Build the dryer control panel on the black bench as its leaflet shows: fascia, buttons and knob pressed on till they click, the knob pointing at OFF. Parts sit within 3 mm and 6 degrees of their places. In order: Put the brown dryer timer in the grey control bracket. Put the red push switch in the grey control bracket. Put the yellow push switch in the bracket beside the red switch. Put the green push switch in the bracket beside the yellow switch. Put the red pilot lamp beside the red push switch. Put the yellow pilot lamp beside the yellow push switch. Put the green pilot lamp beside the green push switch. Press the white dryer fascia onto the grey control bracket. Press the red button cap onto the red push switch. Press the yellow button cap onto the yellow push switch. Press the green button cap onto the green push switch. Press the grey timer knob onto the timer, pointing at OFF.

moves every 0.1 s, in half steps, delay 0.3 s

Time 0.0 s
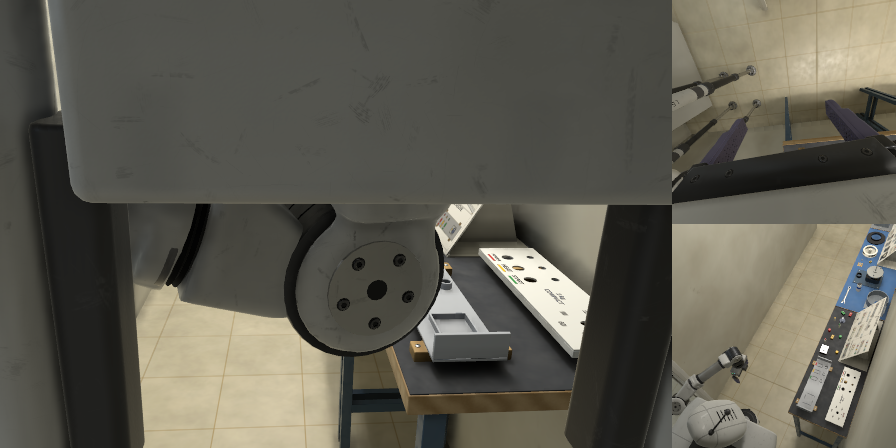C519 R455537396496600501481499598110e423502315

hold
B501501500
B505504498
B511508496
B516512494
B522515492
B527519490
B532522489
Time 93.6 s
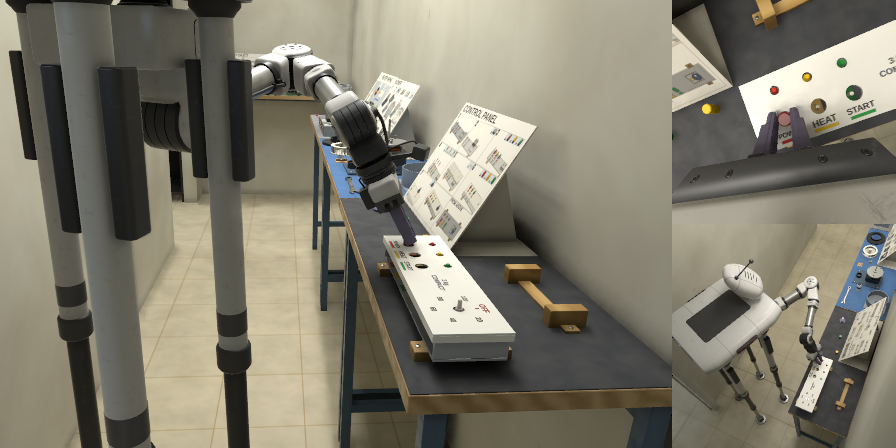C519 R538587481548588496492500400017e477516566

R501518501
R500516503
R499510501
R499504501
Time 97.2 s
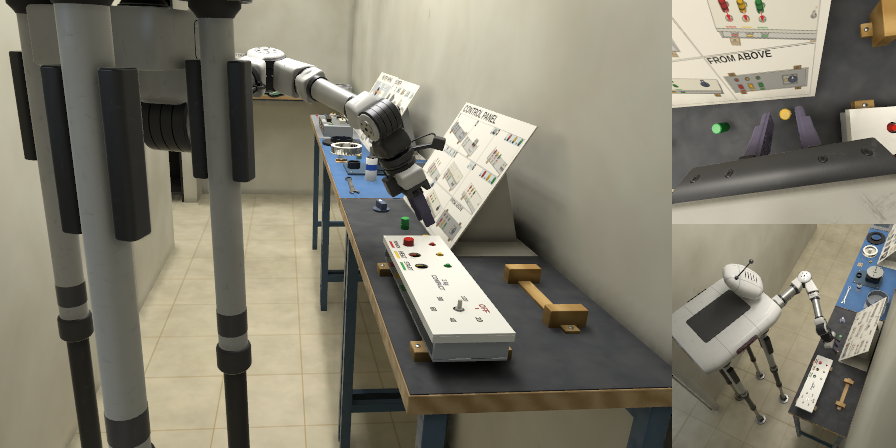C519 R552590516547588510521499402031e461518574

R500514500
hold
hold
R500500500500500500469
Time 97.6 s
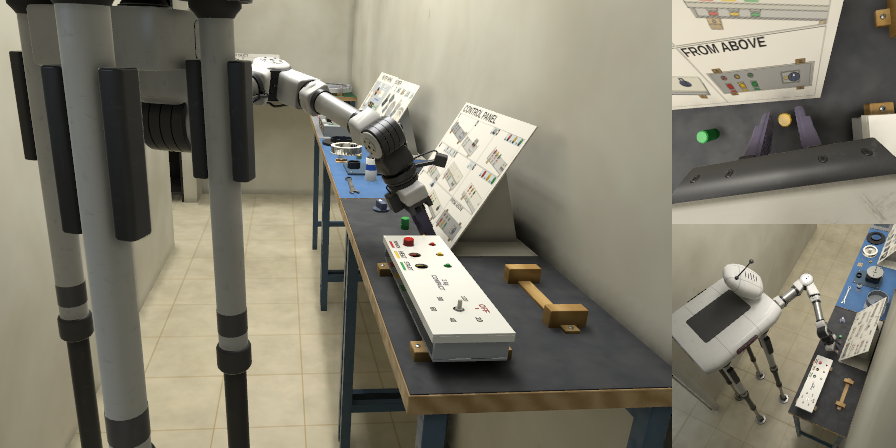C519 R553598517547588510521500402031e463524574

hold
hold
hold
hold
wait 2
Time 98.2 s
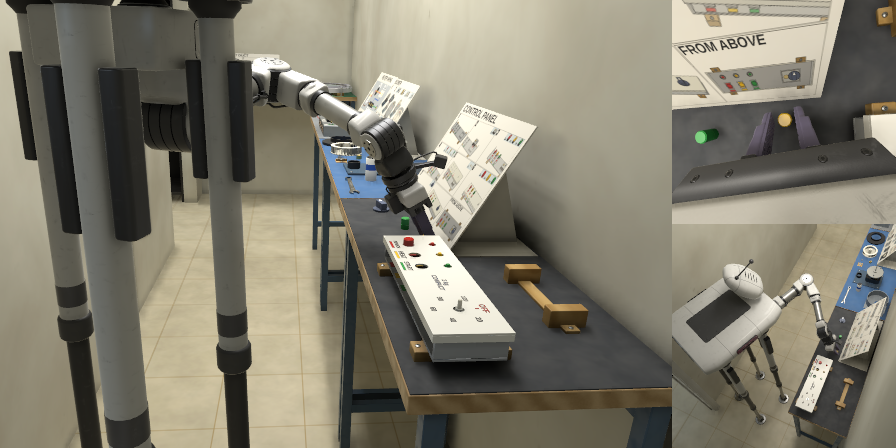C519 R553598517547588510521500402022e463524574

hold
R500476500
R499448499
R497420497
R495412488500504500500
R489426455500512500500e504454487
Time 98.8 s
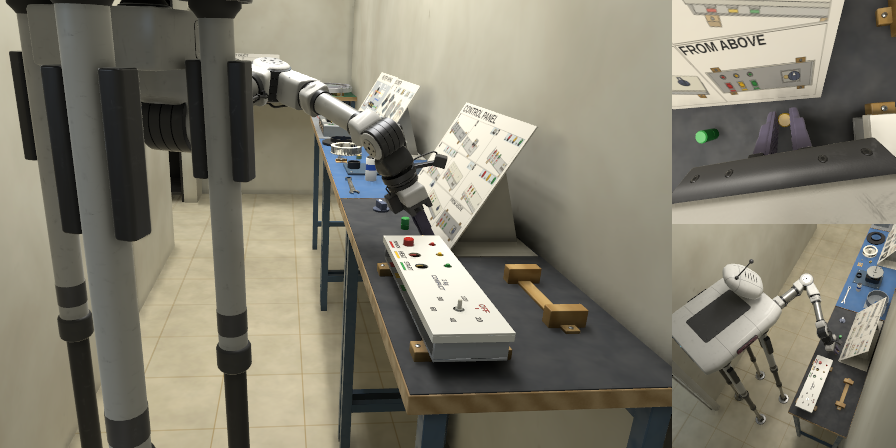C519 R553596517547588510521499402017e463523574

R480452420500520500500e520464483
R476476395500526500500
R473492387500528500500
R472500381500530500500
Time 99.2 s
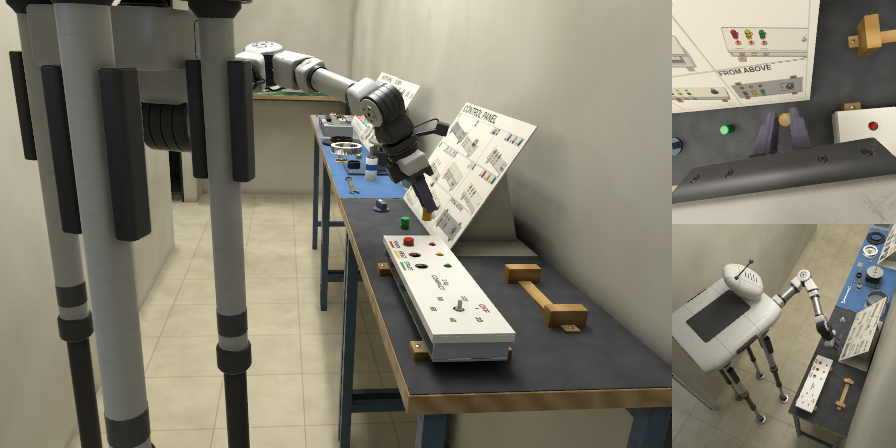C519 R551580513548588508518499402017e461514573

R472500381500530500500
R473502384500528500500
R473508395500526500500
R482520427500518500500
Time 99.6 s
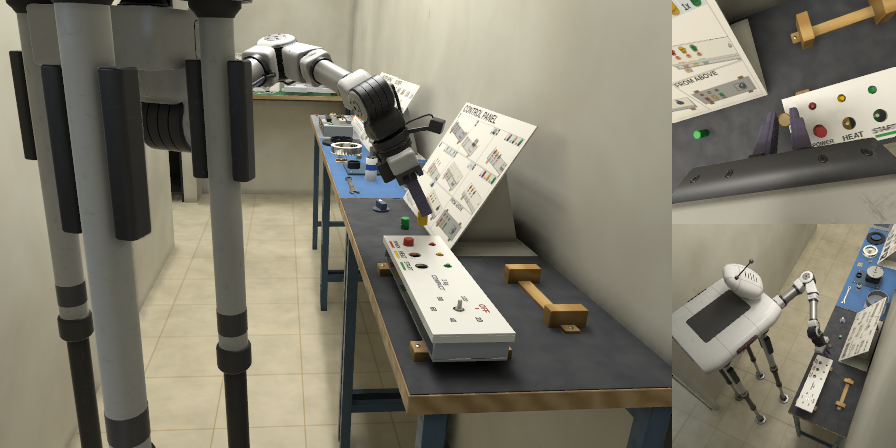C519 R545577491549587499499500400017e471511568

R491526462
R498520487497502500500
hold
hold
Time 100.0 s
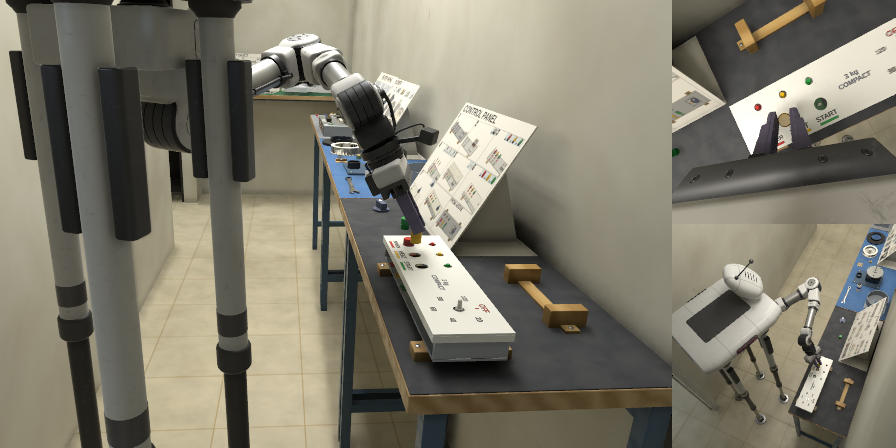C519 R540579470548587491481500402017e484511560

hold
R500506500
R500512500
R500516500
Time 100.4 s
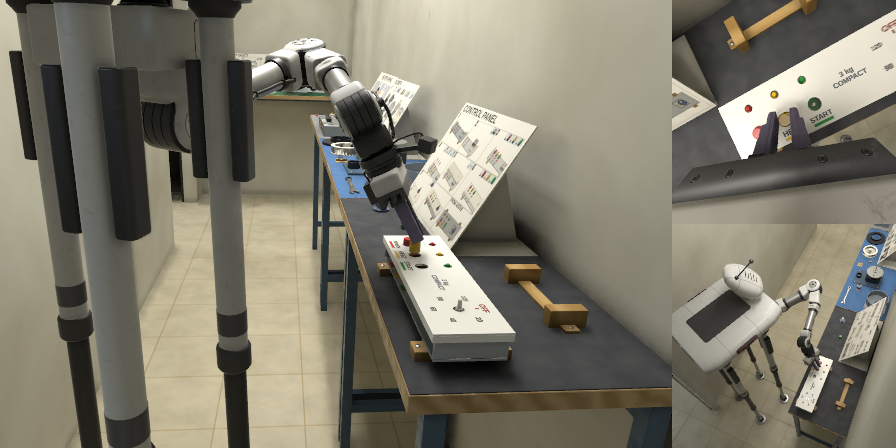C519 R539581468548587490480499402017e485513560

R500514500
R500514500
R500514500
R500514500
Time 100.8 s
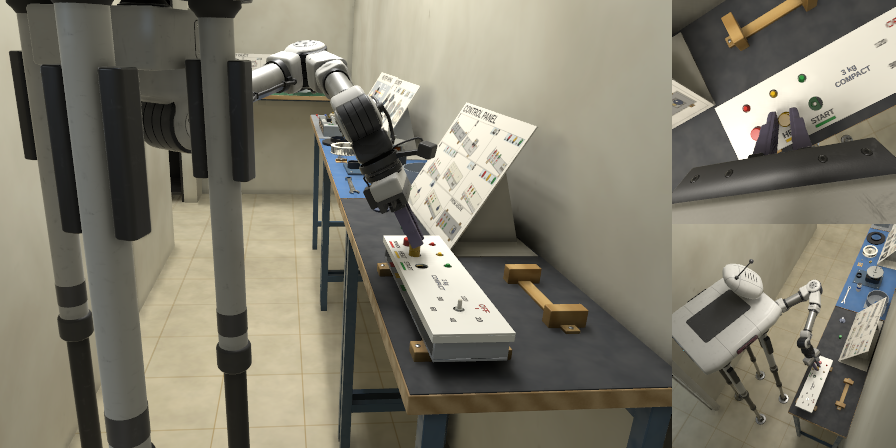C519 R539584468548587490480499402017e486514560

R501512501
hold
hold
hold
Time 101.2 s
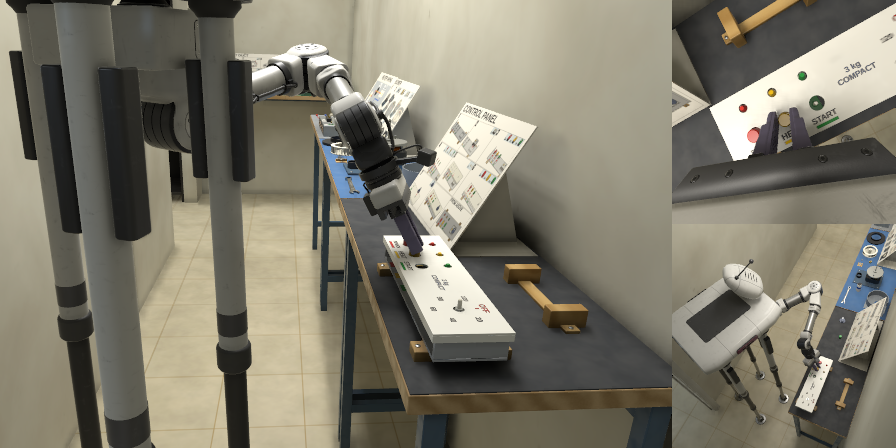C519 R539586468548587490480499402017e486516560

R499510501
R500512500
R501516501501500501500
R501516501
R500516503
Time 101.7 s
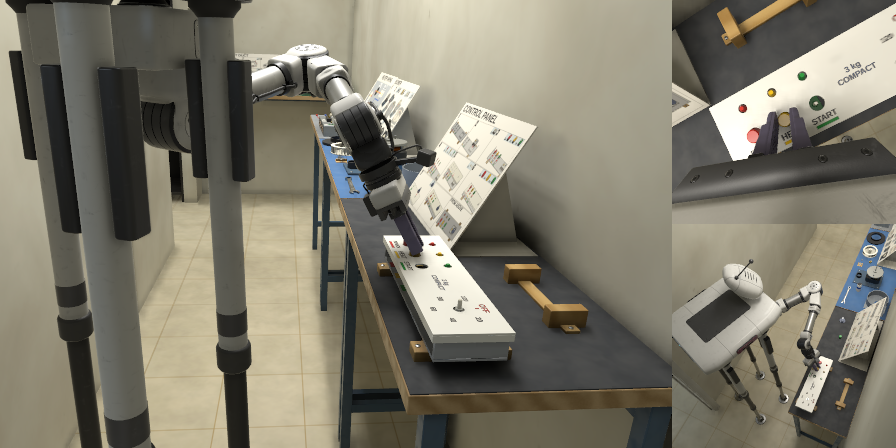C519 R539587468548587489480499402017e486516560

hold
R500510503
R499504501
R499502501
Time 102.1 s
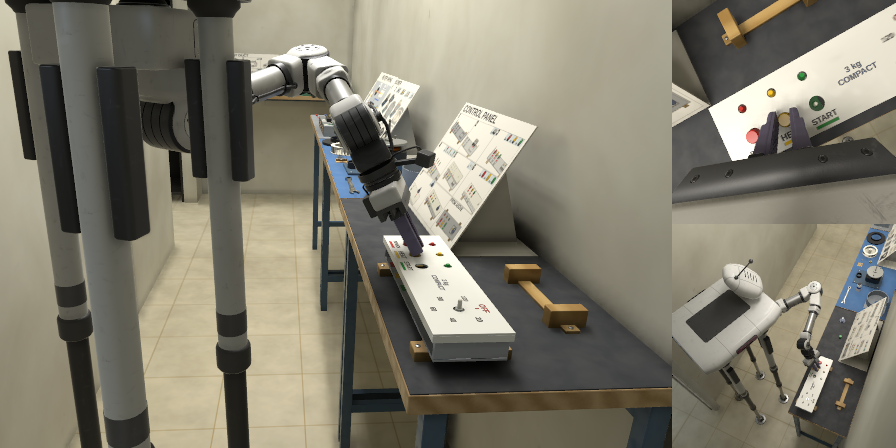C519 R539587468549587490480500402017e487516560

hold
hold
R500500500
R500500500501500501510
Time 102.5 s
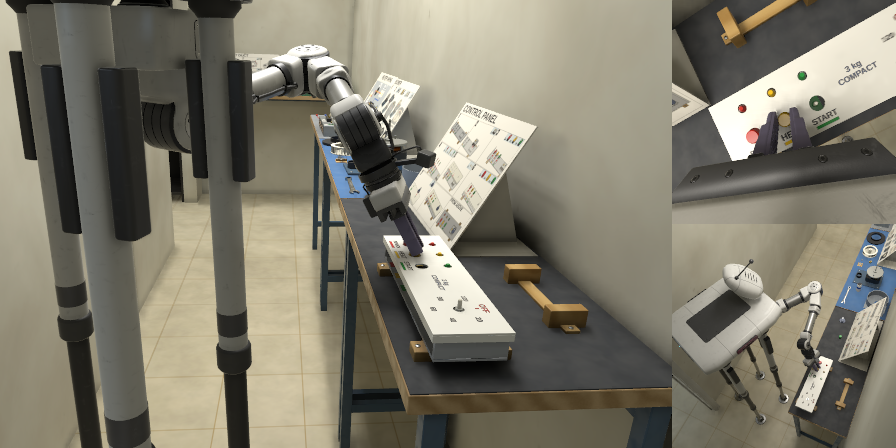C519 R539587468548587490480499402017e487516560

hold
R499500501500500500500
hold
R500500500
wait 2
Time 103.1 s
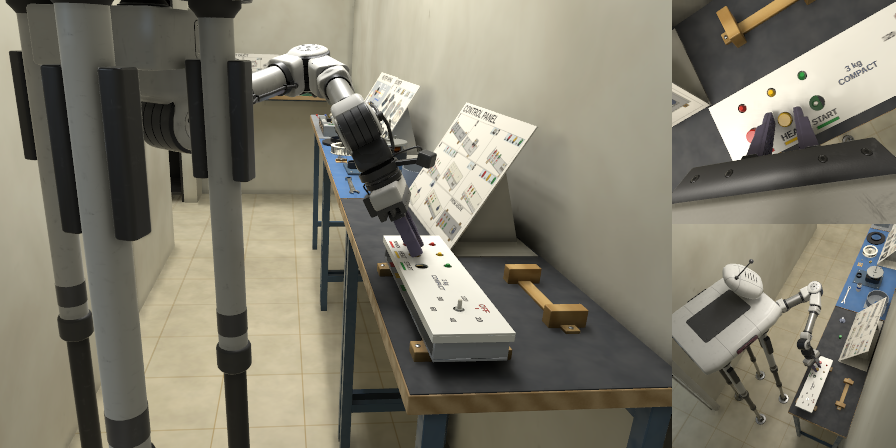C519 R539587468548587490480500402027e487516559

hold
R499478510500498500504
R499458526500494500500
R500462562500486500500e445472526
R501482595500476500500
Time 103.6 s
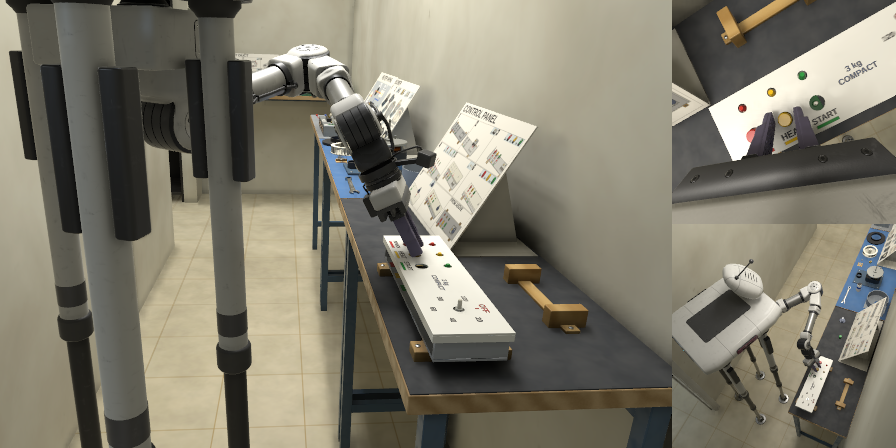C519 R539587468548587490480500402027e487516560

R500496616500470500500
R501500619500470500500
R502502620500470500500
R501504622500470500500
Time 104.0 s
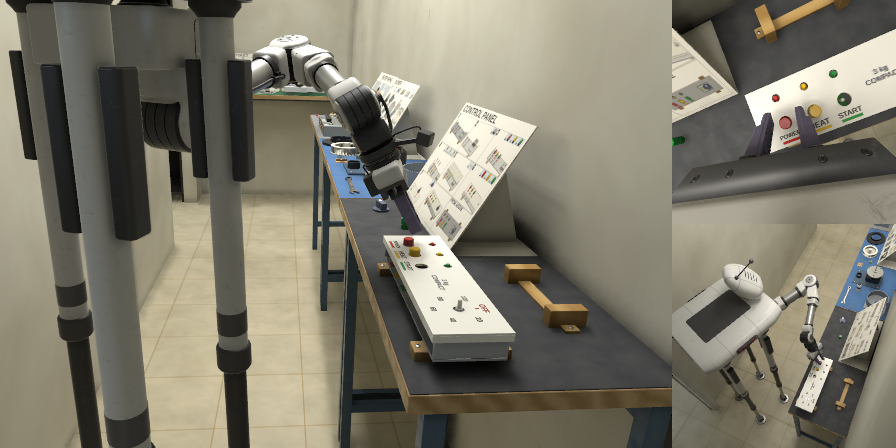C519 R540580483549587496493500400031e476511565

R501504622500470500500
R501504622500470500500e427498515
R499504620500468500500
R499504620503470500500
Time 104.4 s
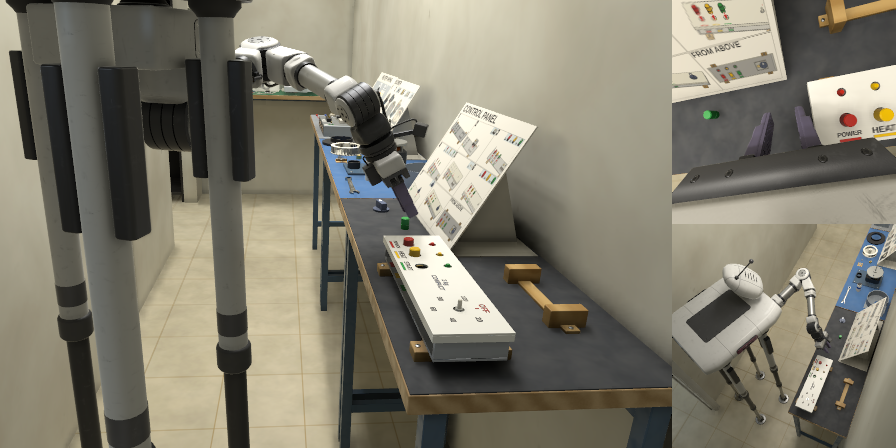C519 R541581508548587506514499401031e459513574

R500508616501470499500
R501514606500474500500
R500522572500482500500
R499526537500490500500
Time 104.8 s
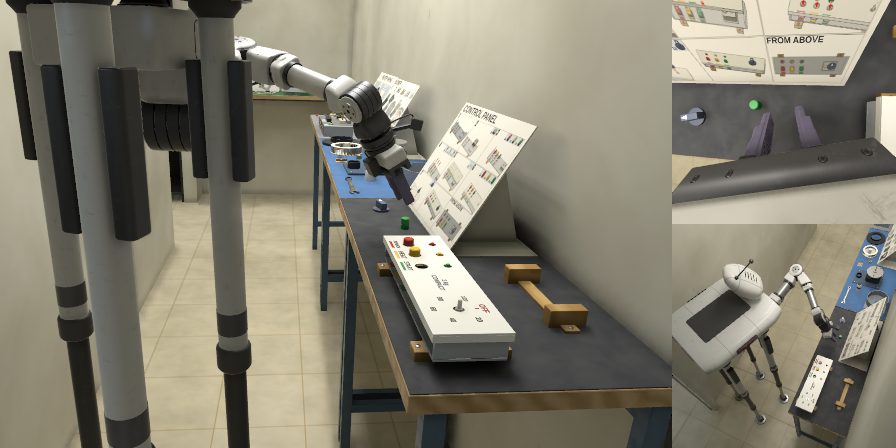C519 R542582533546587517534500406031e445513577

R501520511
hold
hold
hold
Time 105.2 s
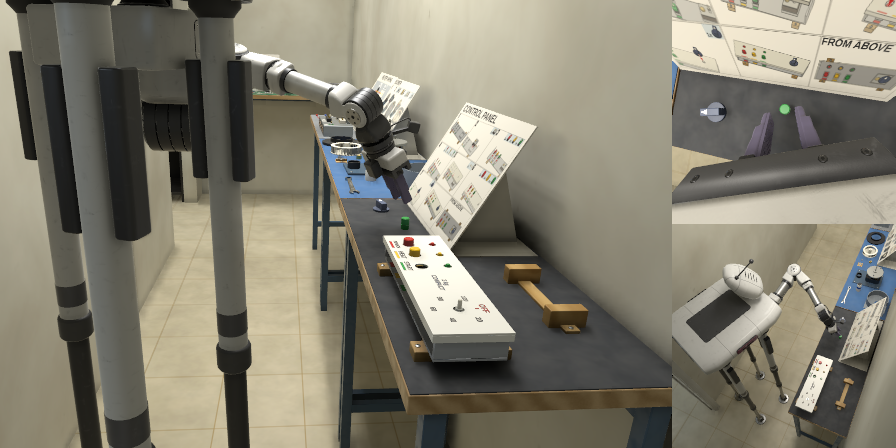C519 R542586546544587521545499411031e439516578

hold
R510512504
R520526510
R519542509501500501500
R512550505
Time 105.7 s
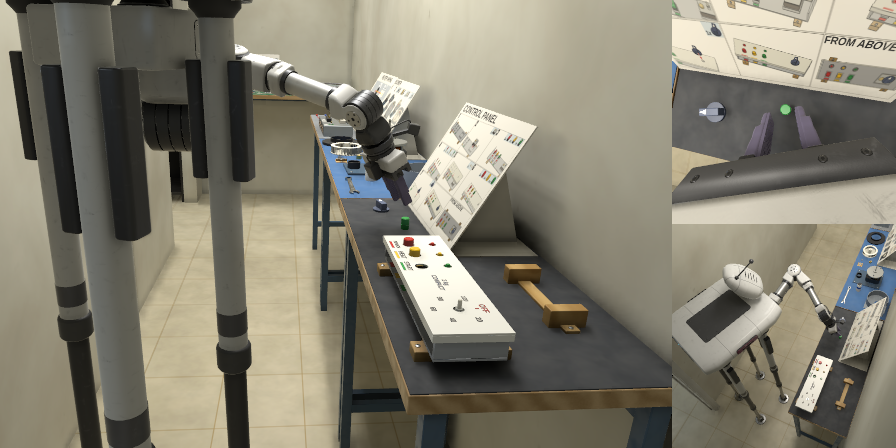C519 R542587546544587521545499411031e439517578

R504542501
R501528501
hold
R500504500
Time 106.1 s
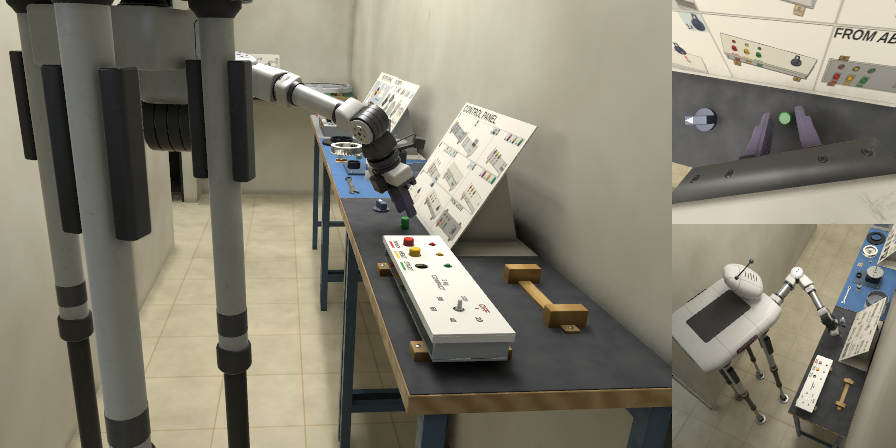C519 R546595547543587522545500411031e443521579

hold
R500500500500500500469
hold
hold
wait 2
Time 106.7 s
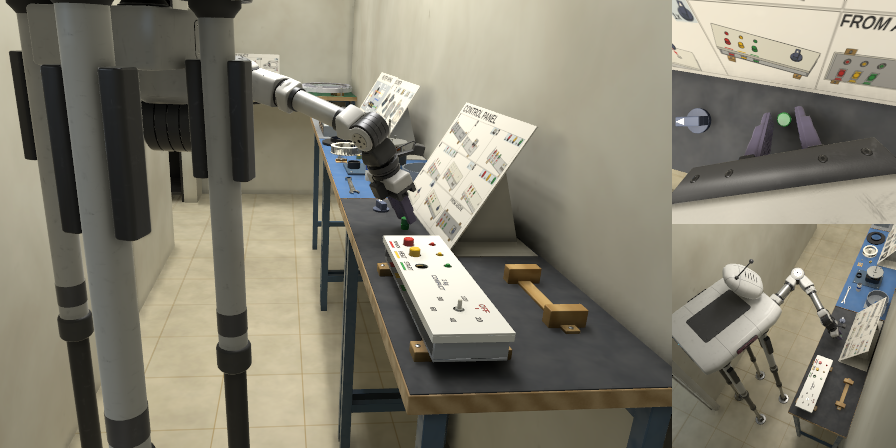C519 R546598547544587522545500411031e444524579

hold
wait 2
R500478500
R500454500
R499428499e488452492
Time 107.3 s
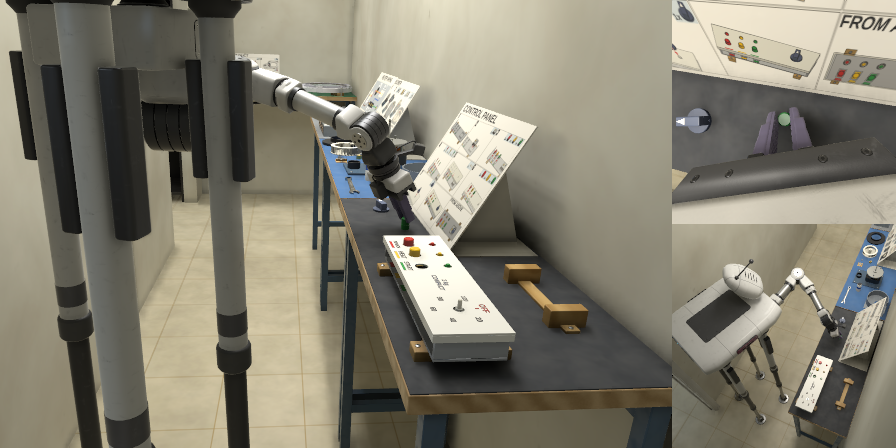C519 R546598547544587522545500411017e444524579

R500418492500502500500e487444491
R498426463500510500500e499454489
R499446429500518500500
R498472404500524500500
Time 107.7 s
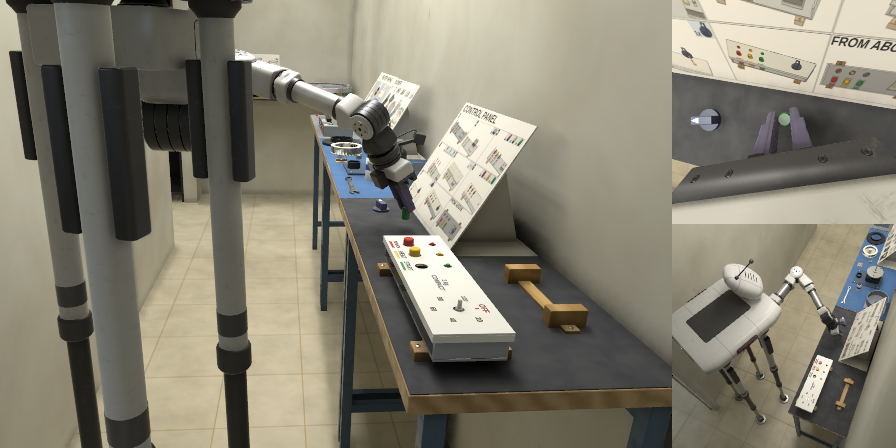C519 R546590547544587522545500411017e443519578

R499490391500526500500
R498500388500528500500
R500500387500528500500
R497500387499528499500
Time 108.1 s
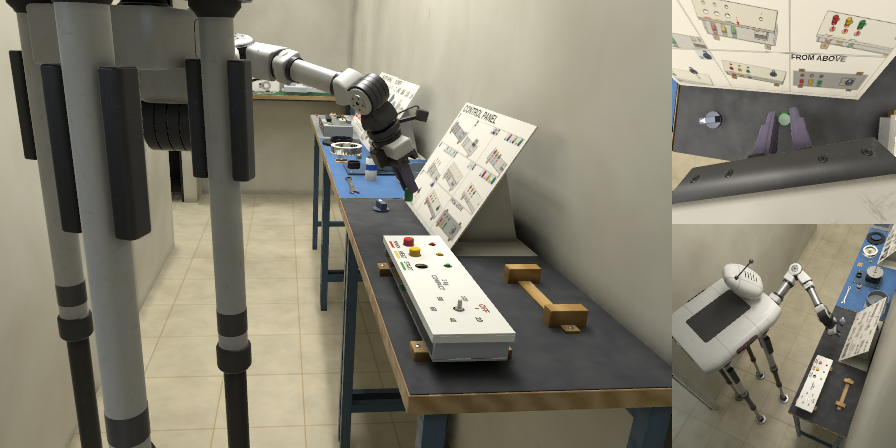C519 R545578535546587517535500406017e444511576

R497500387499528499500
R497500387500528500500
R497498387500528500500
R497498387499528501500
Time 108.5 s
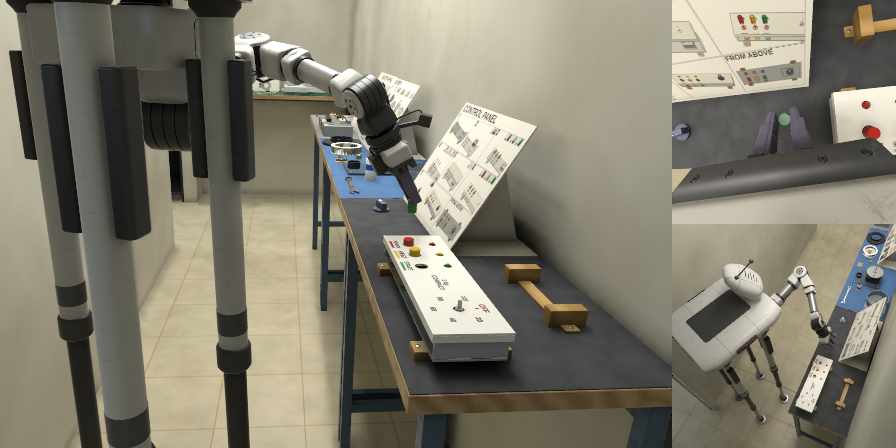C519 R544577512549587508517500401017e456511574

R497498387499528501500
R497498387500528500500e578490455
R497500387499528499500
R499504391499526499500
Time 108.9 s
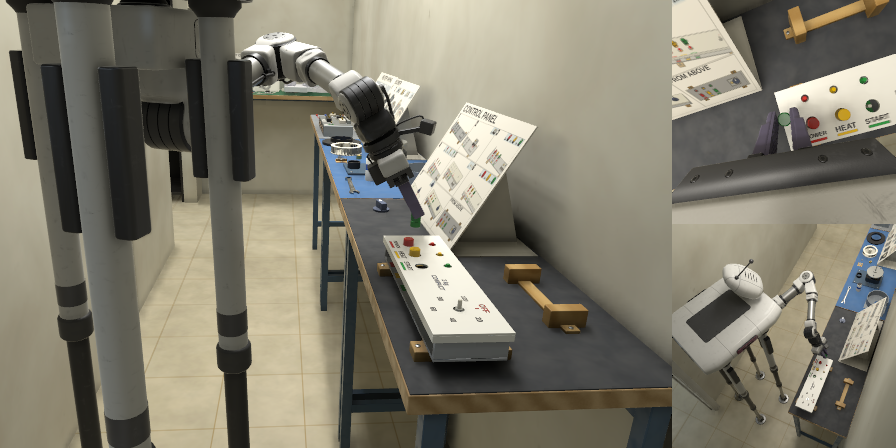C519 R542577488549587498497500400017e470510568

R498510401500524500500
R498518434500518500500
R498524466
R499518489
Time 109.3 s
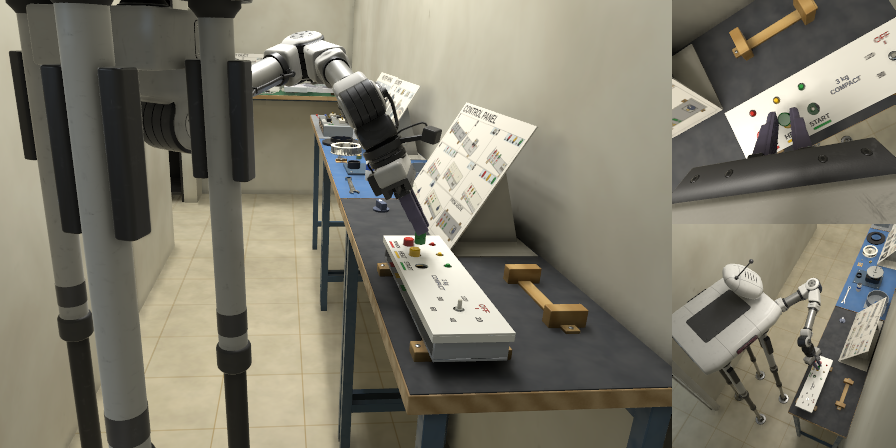C519 R541577465548587489478500403017e487510557

R500508497
hold
hold
R499506501
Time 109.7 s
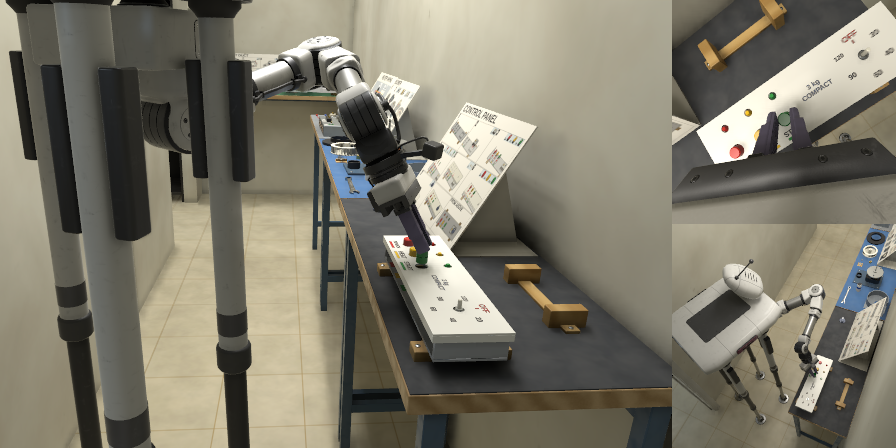C519 R540581456547587485470500405017e494512552

R501512501
R501514501
R501514501
R500514500
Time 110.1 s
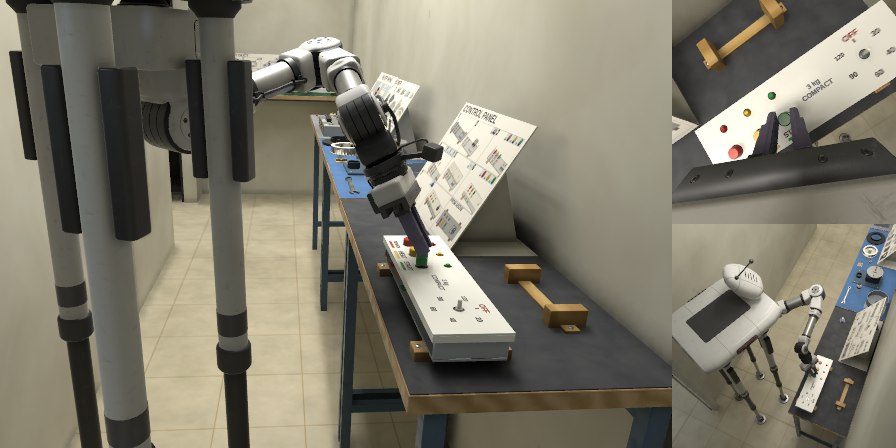C519 R540582456547587485470500405017e494512552

R499514499
R500514500
R500512500
R500508500
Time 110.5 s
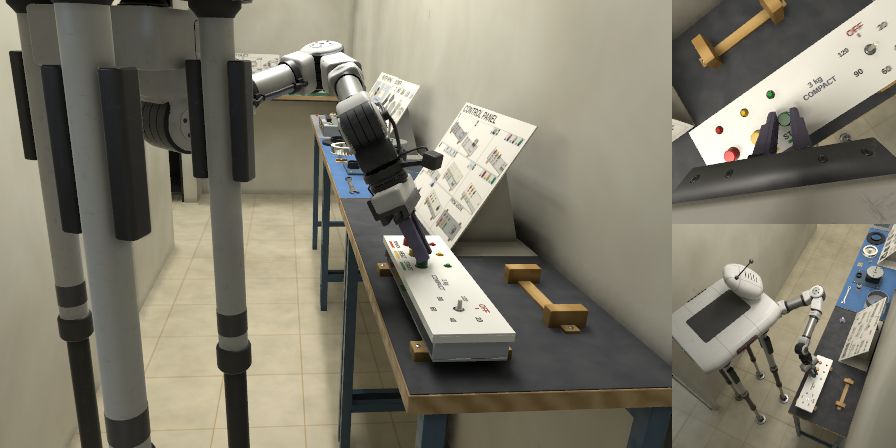C519 R540585456547587485470500405017e495514552

hold
hold
R500508500
R500510500
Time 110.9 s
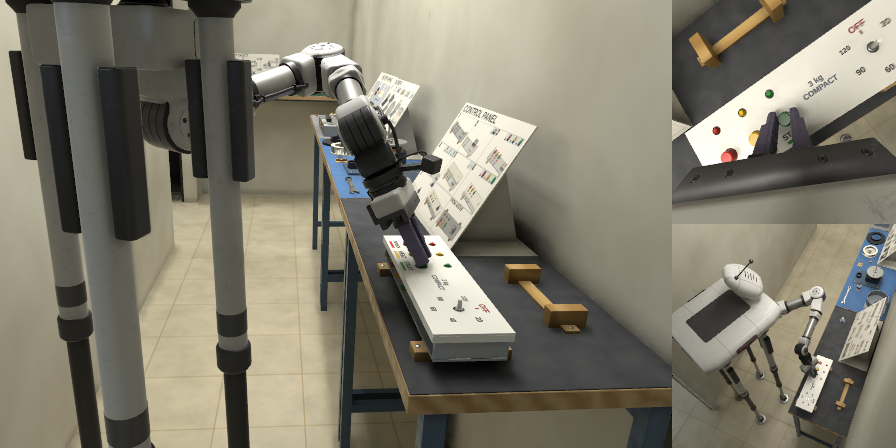C519 R540586456548587485470500405017e495515552

R500514500
R500516500499500501500
hold
hold
R500510500
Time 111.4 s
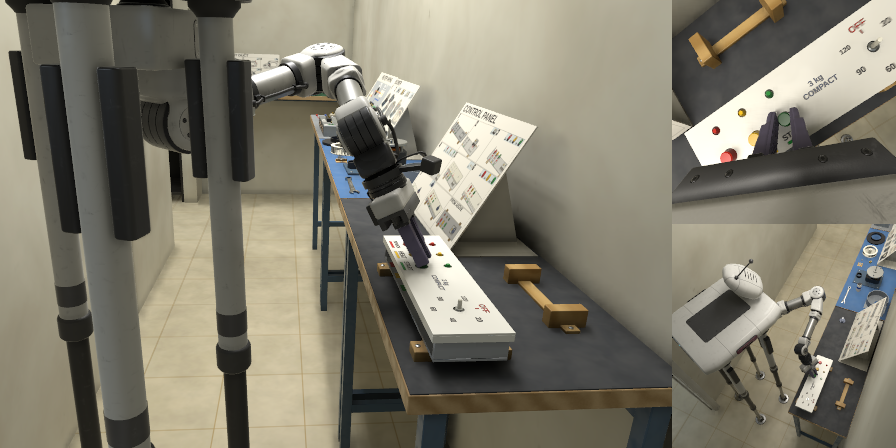C519 R540587456548586485470500405017e495515552

R500504500
hold
hold
R499502501
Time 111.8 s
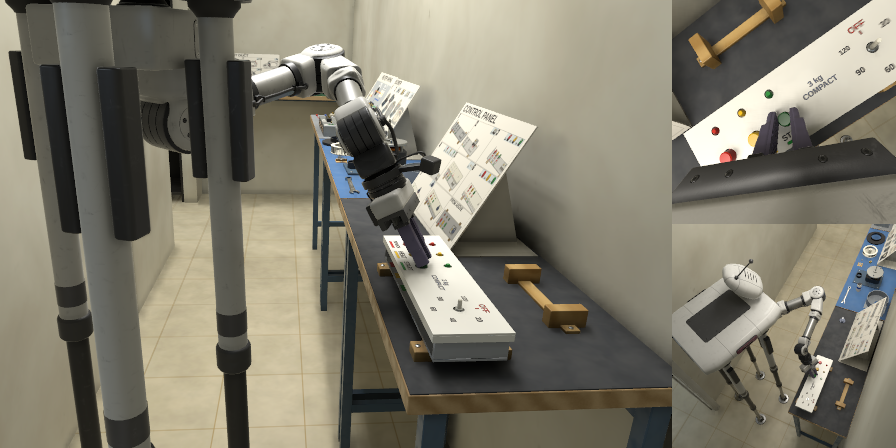C519 R540587456548586484470500405017e495516552

R500500503500500503510
hold
R501500501500500500500
hold
hold
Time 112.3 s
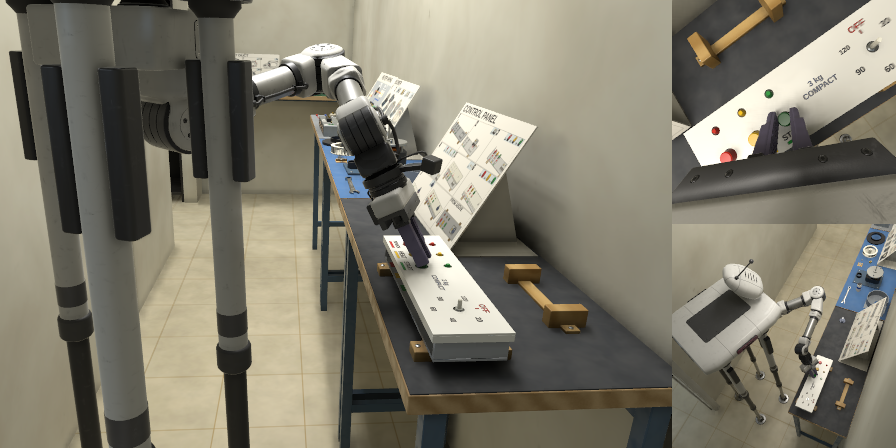C519 R540587456547587484470499405017e495515552

hold
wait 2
R498478509500498500524
R496458526500496500500
R492462563500492500500
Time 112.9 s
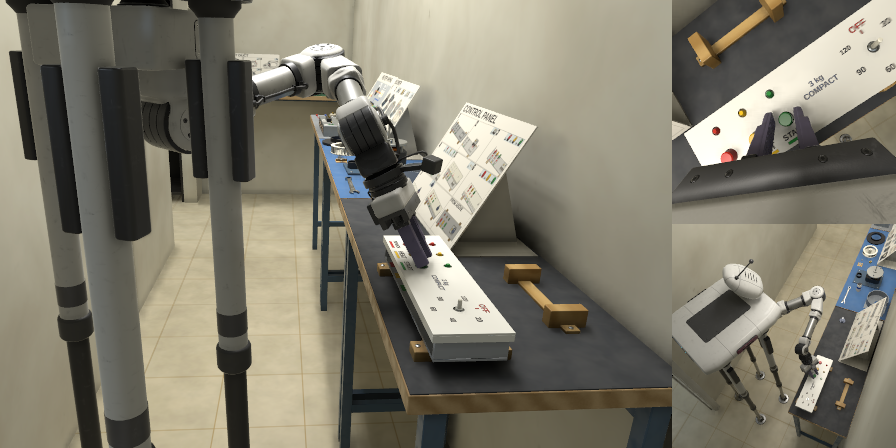C519 R540587456547587484470499405027e495515552

R489482595500486500500e415484558
R489496614500484500500e400490563
R489500617500484500500
R488502618501484499500
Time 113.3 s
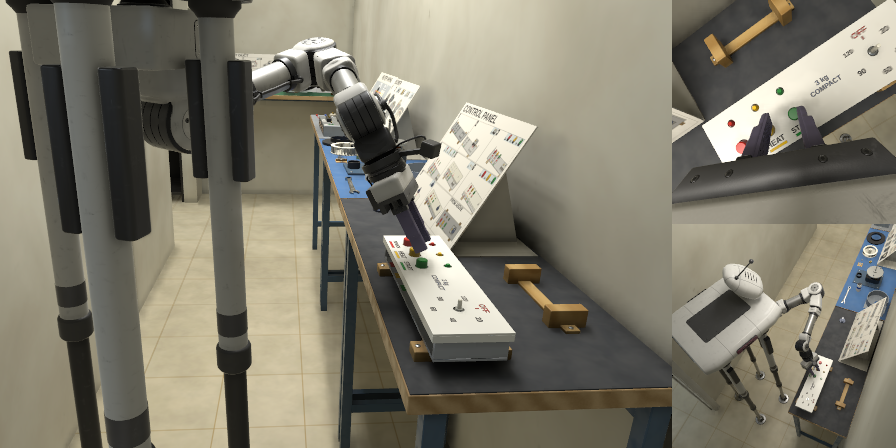C519 R540581462548587486472499404043e489512557

R488504618501482499500
R488504618500482500500
R488504618500482500500
R488502618500482500500e398502518
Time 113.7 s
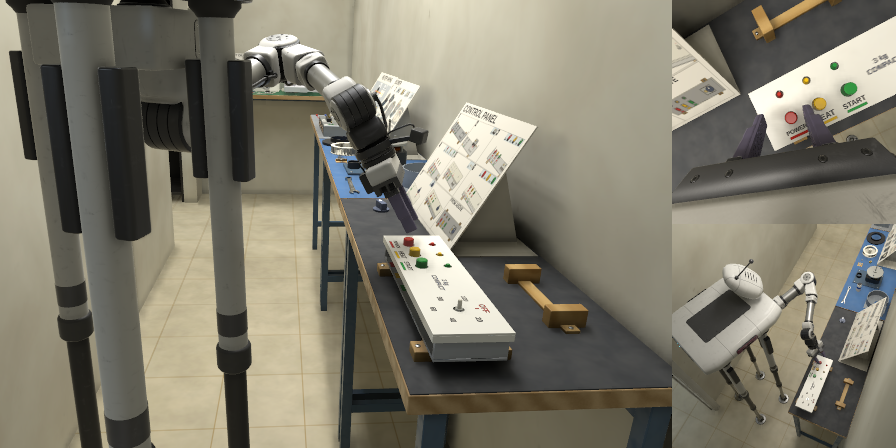C519 R538580486550586491484499401051e467511570

R488502618500482500500e400498512
R488502618501482499500
R488504618501482499500
R488504618500484500500
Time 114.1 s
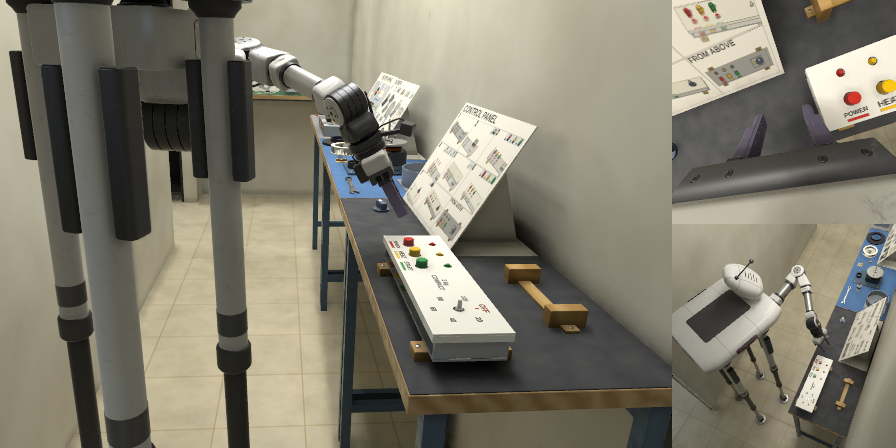C519 R537581510551586497496499400051e445513577

R488502618500484500500
R488500618501482499500
R488502618501482499500
R488502618501482499500e459502492
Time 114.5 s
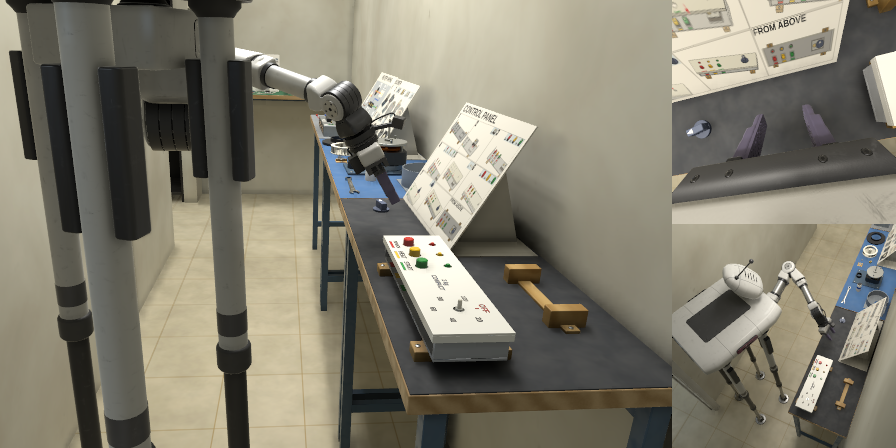C519 R535581535551586504509499400051e428515578

R488502618500482500500
R489506614500482500500
R490510604501484499500
R492520571501490499500
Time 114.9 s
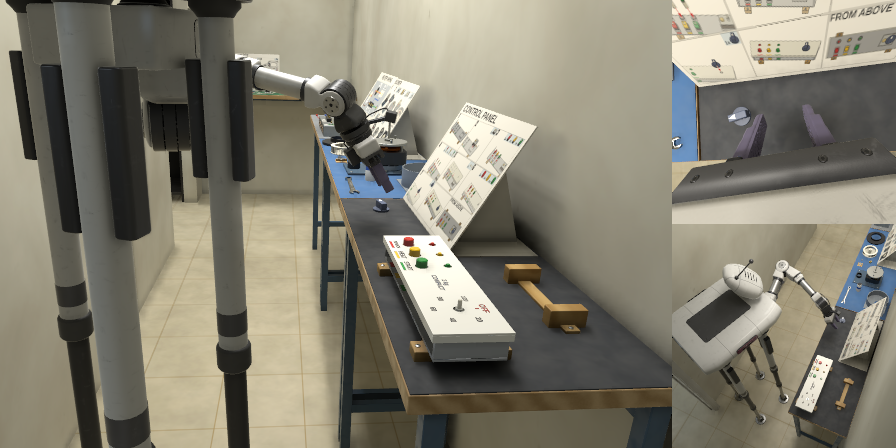C519 R533582559551585510521500402051e417516577

R495526539
R498520511500498500500
hold
R501502499
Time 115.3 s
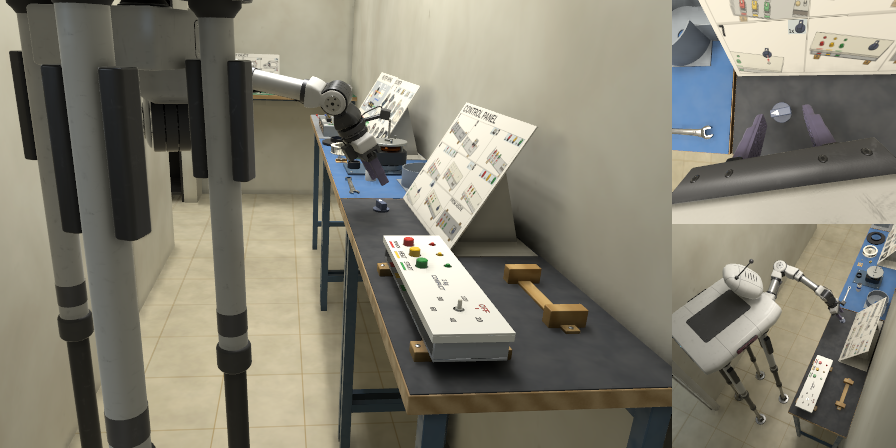C519 R532584580550585516531500405051e412519577

hold
R501502501
R512514505
R522530509500498500500
